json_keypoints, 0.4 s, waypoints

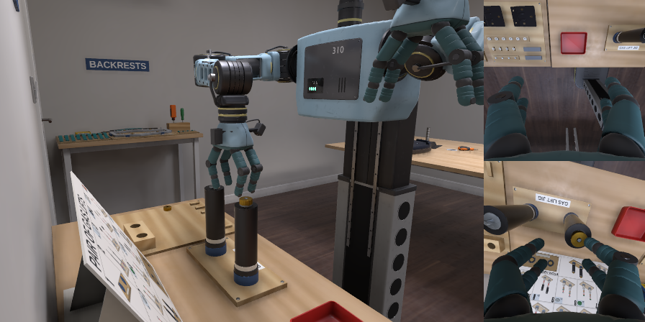R 437 56 222, 0 0 -100, -21 98 0, 56, tips 18 -36 131, 19 36 131, -19 36 131, -19 -35 131. L 321 373 412, 0 0 -100, 0 -100 0, 112, tips 19 66 131, 19 -66 131, -19 -66 131, -19 66 131. Base. Camera 758 632 416, -50 -84 -21, -86 51 0
{"right": {"points": [436.4, 55.5, 342.3, 444.7, 18.9, 222.2, 428.8, 92.8, 222.4], "thumb": [18.1, -36.0, 130.8], "index": [18.6, 35.7, 131.0], "middle": [-18.6, 35.8, 131.1], "ring": [-18.6, -35.3, 131.2]}, "left": {"points": [320.8, 372.9, 531.7, 320.5, 306.8, 411.9, 320.6, 438.5, 411.5], "thumb": [18.6, 66.1, 131.1], "index": [18.6, -66.1, 131.0], "middle": [-18.6, -66.1, 131.0], "ring": [-18.6, 66.1, 131.0]}, "base": [0.0, 0.0, 0.000]}

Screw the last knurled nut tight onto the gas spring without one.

{"right": {"points": [438.3, -121.5, 337.4, 459.3, -153.2, 217.5, 417.7, -90.8, 217.2], "thumb": [18.1, -35.8, 130.8], "index": [18.6, 35.3, 130.9], "middle": [-18.6, 35.9, 130.7], "ring": [-18.6, -35.2, 130.8]}, "left": {"points": [321.0, 371.5, 532.0, 320.7, 305.4, 412.1, 320.8, 437.1, 411.9]}}
